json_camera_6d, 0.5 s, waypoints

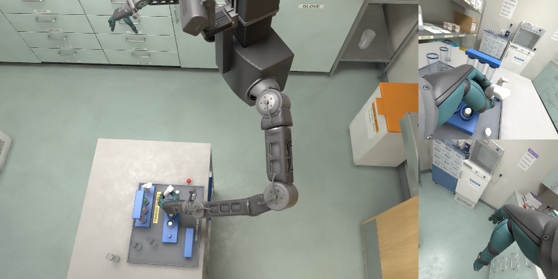R -414 -533 1617, -2 46 89, -99 -13 5, 96, tips 15 -12 123, 21 106 124, 4 106 125, -13 107 122. L -193 249 1505, -34 -37 86, 89 -43 16, 16, tips 15 -31 124, 25 -60 125, 6 -64 125, -10 -43 56. Camera 1570, -3 -42 -91
{"right": {"position": [-0.414, -0.533, 1.617], "rotation": [-0.138, 0.880, -0.455, -0.990, -0.130, 0.048], "gripper": 0.096, "thumb": [0.015, -0.012, 0.123], "index": [0.021, 0.106, 0.124], "middle": [0.004, 0.106, 0.125], "ring": [-0.013, 0.107, 0.122]}, "left": {"position": [-0.193, 0.249, 1.505], "rotation": [-0.314, -0.820, -0.479, 0.887, -0.433, 0.162], "gripper": 0.016, "thumb": [0.015, -0.031, 0.124], "index": [0.025, -0.060, 0.125], "middle": [0.006, -0.064, 0.125], "ring": [-0.010, -0.043, 0.056]}}

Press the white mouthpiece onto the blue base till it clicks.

{"right": {"position": [-0.414, -0.533, 1.617], "rotation": [-0.135, 0.880, -0.455, -0.991, -0.128, 0.047], "gripper": 0.096, "thumb": [0.015, -0.012, 0.123], "index": [0.021, 0.106, 0.124], "middle": [0.004, 0.106, 0.125], "ring": [-0.013, 0.107, 0.122]}, "left": {"position": [-0.188, 0.289, 1.475], "rotation": [-0.487, -0.582, -0.651, 0.479, -0.801, 0.358], "gripper": 0.002, "thumb": [0.018, -0.058, 0.113], "index": [0.021, -0.045, 0.119], "middle": [0.006, -0.050, 0.118], "ring": [-0.010, -0.043, 0.056]}}
